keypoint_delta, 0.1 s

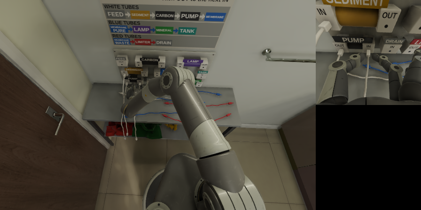R -137 879 663, 7 43 90, 100 0 -8, 19, tips 0 -22 176, 30 123 158, 0 20 178, -30 123 158. Base. Head 22 60. Camera 1780, 0 86 50, 100 0 0

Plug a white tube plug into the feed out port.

R498467473504516492504516490t500500500i500501499m500500500r500501499 B500500500
